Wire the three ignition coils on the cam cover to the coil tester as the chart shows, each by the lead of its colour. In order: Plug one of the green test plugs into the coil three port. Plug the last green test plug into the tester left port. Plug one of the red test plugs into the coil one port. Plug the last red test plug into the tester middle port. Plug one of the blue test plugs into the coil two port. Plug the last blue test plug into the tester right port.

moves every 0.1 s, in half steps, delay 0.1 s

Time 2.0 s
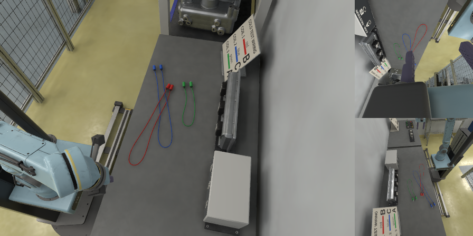C559 R452664296512597519403516482072e372632319

hold
B500503500
B500513500
B500525500
B500537500
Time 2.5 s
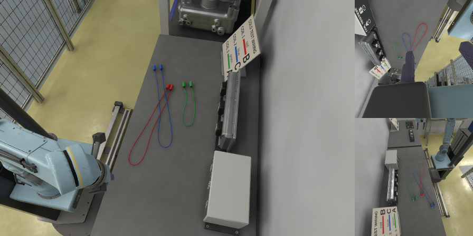C559 R453664300512597519403516482072e373632321

B500547500
B500554500
B500558500
B500560500
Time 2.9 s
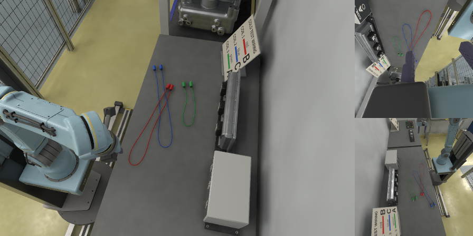C559 R457664321512597519403516482072e376632340

B500561501
B500558501
B500551500
B500542500
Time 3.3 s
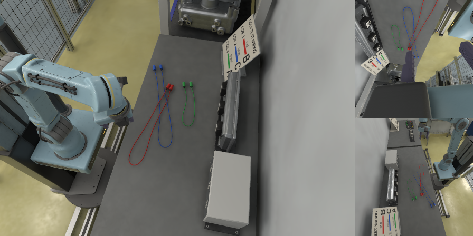C559 R462664347512597519403516482072e382632366

B500533500
B500522500
B500510500
hold
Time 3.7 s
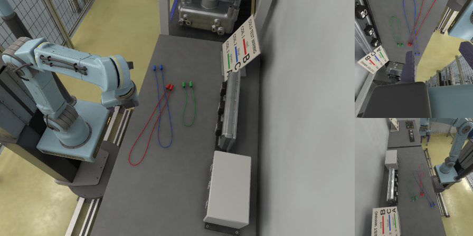C559 R465664360512597519403516482072e385632381

hold
hold
hold
R508512512500498500460
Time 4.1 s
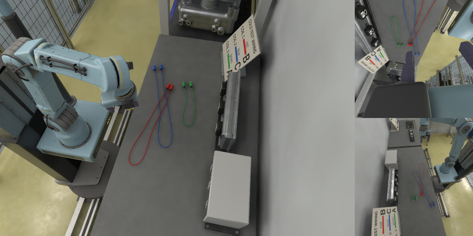C559 R464664359512597519403516482072e385632381

R518524528498494501460
R527538541496484499460
R533548552493472498466
R534550554489460498500
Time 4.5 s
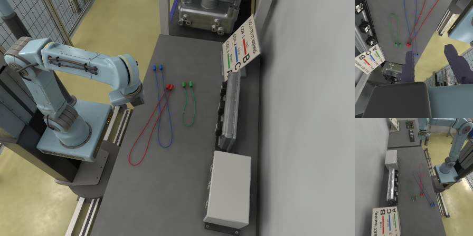C559 R469671366511598518405516473042e386632382

R532548550486452496500
R531544546488448496500
R531544546487446494500
R531544546487446492500
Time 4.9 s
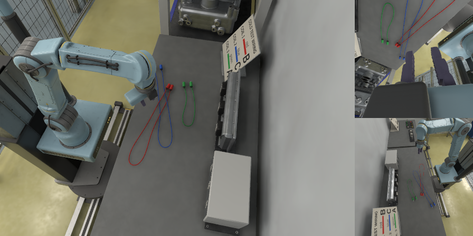C559 R477681377508599512422514439028e391633383

R531542546489446491500
R533542546490448491500
R533542546492448488500
R529542547491448486500
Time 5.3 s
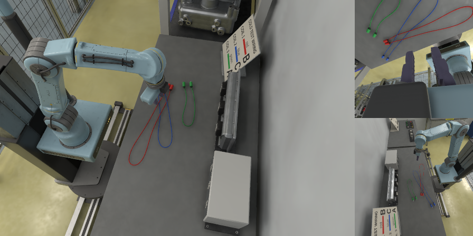C559 R484691387511599507454511412028e396634384

R532544548493446486500
R532542548495448487500
R533540546495448487500
R533542548497446484500
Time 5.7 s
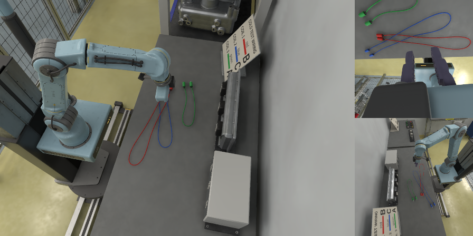C559 R491700398518598508495509401028e401636385

R532544548499448485500
R530540549501448485500
R532542550503446484500
R532542548504448486500
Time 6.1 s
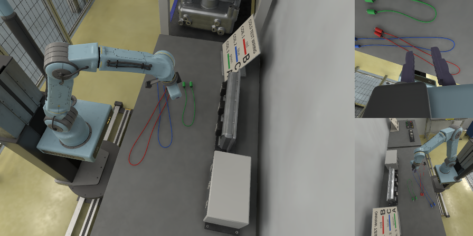C559 R498710409524596516537506407028e408639385

R532542548506448487500
R530542549508448487500
R530542549508448487500
R530540551511448488500
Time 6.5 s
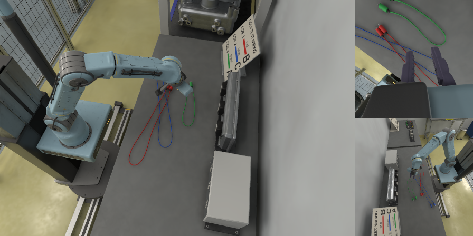C559 R505719420524592530571504430028e418644381

R530540549511448490500
R529542547512446492500
R528544550512446492500e574570470
R524550551514448493500
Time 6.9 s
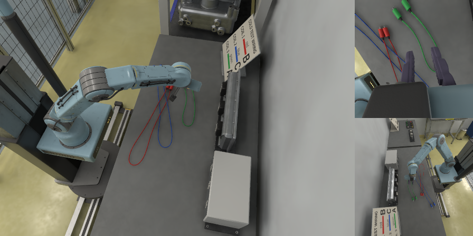C559 R512728431515588545594502465028e433655376

R524556551515450495500
R522566552511460496500
R517572549508472497500
R509562539504486499500
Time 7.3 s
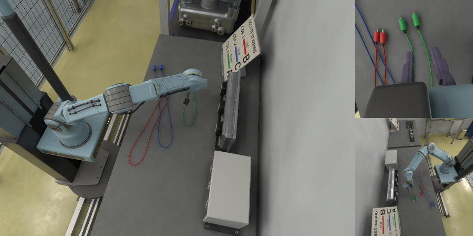C559 R517742443501583556600500499028e449673373

R506548523
R501524510
R499506504
hold
